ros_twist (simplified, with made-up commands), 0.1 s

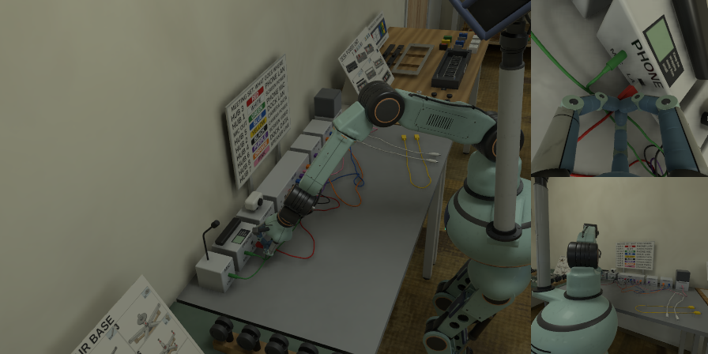R 585 336 844, 53 -1 -85, 35 -91 23, 0, tips 0 -8 133, 6 4 130, -7 7 134. Base. Camera -65 1486 1977, 40 -73 -55, -90 -42 -9

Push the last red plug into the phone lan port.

twist: {linear: {x: 0.019, y: 0.004, z: 0.003}, angular: {x: 0.00, y: 0.00, z: 0.00}}
gripper: {position: 0.000}
thumb: {thumb_x: 0.000, thumb_y: 0.000, thumb_z: 0.000}
index: {index_x: 0.000, index_y: 0.000, index_z: 0.000}
middle: {middle_x: 0.000, middle_y: 0.000, middle_z: 0.000}
cmd_vel: {linear: {x: 0.000, y: 0.000}, angular: {z: 0.00}}
